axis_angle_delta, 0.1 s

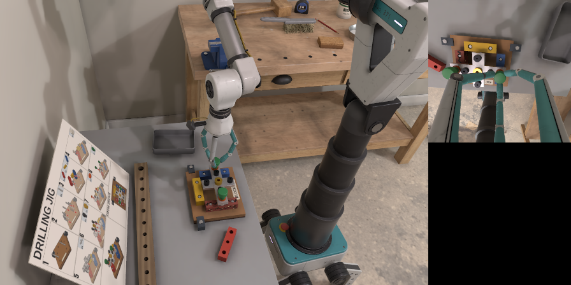R 425 -65 103, 0 -1 -100, -49 -87 1, 23, tips 0 -18 198, 17 8 199, -15 9 199. Camera 660 639 944, -21 -67 -72, -97 25 5

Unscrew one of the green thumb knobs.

position: 0.0 0.0 0.1; rotation: 0.00 0.00 -1.00 25.0; gripper: 2.5; thumb: 0.0 -0.1 0.0; index: 0.1 0.1 0.0; middle: -0.1 0.1 0.0
